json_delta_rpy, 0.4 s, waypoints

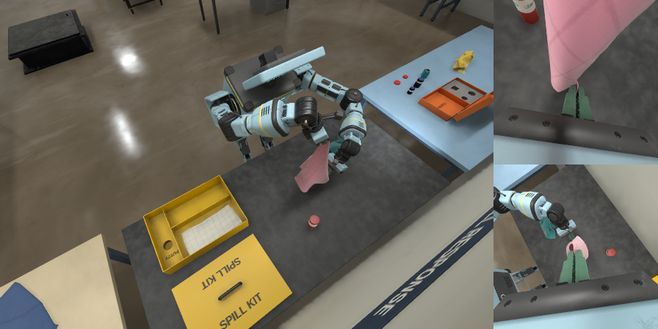R 581 -51 1285, 16 47 -87, 94 -33 -1, 2. L 581 77 882, 0 -57 -82, -100 1 0, 3. Base. Camera 902 -546 1973, -48 23 -85, 52 85 -6

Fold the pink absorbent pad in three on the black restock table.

{"right": {"position": {"x": 14.4, "y": -86.7, "z": -26.9}, "rotation": {"roll": -10.6, "pitch": -7.6, "yaw": 3.9}, "grip": 0.03}, "left": {"position": {"x": 14.1, "y": 52.4, "z": 55.4}, "rotation": {"roll": 10.4, "pitch": -9.7, "yaw": 2.1}, "grip": 0.03}, "base": {"forward": 0.0, "left": -0.1, "turn_left": 0.0}}
